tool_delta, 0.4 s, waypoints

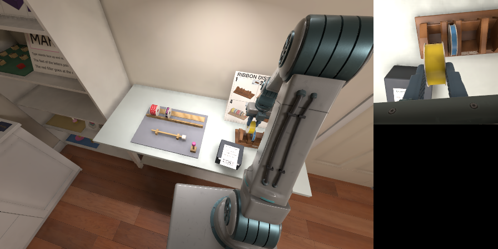R 326 599 457, 0 100 0, 98 0 -19, 28. Base. Camera 1568, 0 80 60, 100 0 0

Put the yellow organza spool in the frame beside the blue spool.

R513501524500500500490 B500500500
